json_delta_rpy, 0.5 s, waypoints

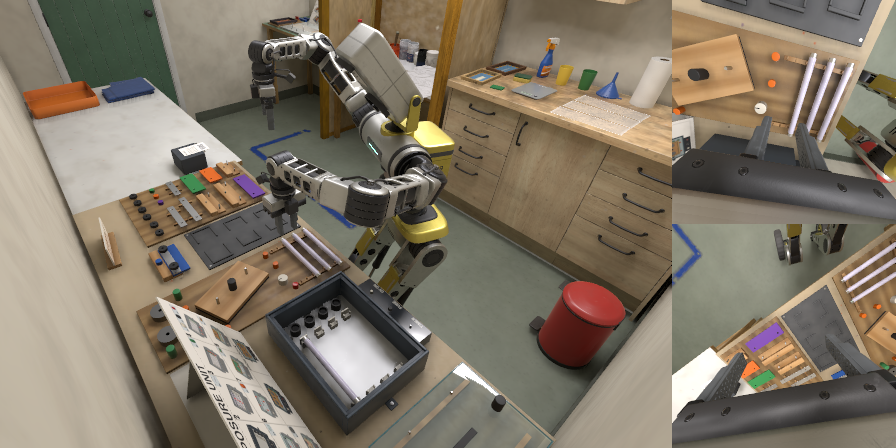R 397 -244 344, 0 0 -100, 0 100 0, 110. L 419 127 174, 0 0 -100, -93 -37 0, 35. Base. Camera 538 977 888, -23 -74 -64, -96 29 1

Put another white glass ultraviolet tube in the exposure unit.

{"right": {"position": {"x": 0.0, "y": -0.1, "z": -0.1}, "rotation": {"roll": 0.1, "pitch": 0.0, "yaw": 0.0}}, "left": {"position": {"x": -3.5, "y": -57.0, "z": -23.6}, "rotation": {"roll": -0.2, "pitch": 0.0, "yaw": -0.1}}}
